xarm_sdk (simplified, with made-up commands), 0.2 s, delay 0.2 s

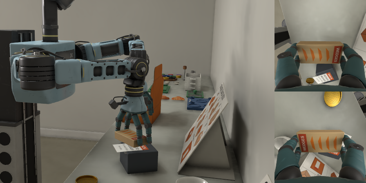R 451 -251 150, 0 0 -100, -75 66 0, 107, tips 18 -61 132, 19 62 132, -19 62 132, -19 -61 132. L 402 72 151, 0 0 -100, 100 1 0, 107, tips 19 61 132, 19 -62 132, -19 -62 132, -19 61 132. Base. Camera 655 -1279 502, -18 96 -19, 98 19 2
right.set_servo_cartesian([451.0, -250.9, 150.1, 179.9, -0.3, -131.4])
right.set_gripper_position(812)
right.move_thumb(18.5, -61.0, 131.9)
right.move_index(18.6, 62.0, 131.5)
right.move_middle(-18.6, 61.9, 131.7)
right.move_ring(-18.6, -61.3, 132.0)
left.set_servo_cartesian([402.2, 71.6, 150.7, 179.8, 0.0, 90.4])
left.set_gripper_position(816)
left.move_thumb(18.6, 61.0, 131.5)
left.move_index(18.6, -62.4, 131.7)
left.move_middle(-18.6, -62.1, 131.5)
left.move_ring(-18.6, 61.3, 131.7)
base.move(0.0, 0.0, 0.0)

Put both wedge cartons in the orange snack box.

right.set_servo_cartesian([430.4, -189.9, 150.9, 179.7, -0.3, -94.5])
right.set_gripper_position(699)
right.move_thumb(18.5, -52.7, 134.2)
right.move_index(18.6, 49.0, 134.5)
right.move_middle(-18.6, 49.1, 134.7)
right.move_ring(-18.6, -48.8, 134.8)
left.set_servo_cartesian([372.4, 69.3, 151.1, 179.9, 0.0, 90.2])
left.set_gripper_position(704)
left.move_thumb(18.6, 53.1, 133.9)
left.move_index(18.6, -48.3, 135.4)
left.move_middle(-18.6, -47.2, 135.3)
left.move_ring(-18.6, 47.2, 135.1)
base.move(-0.1, 0.1, 0.0)
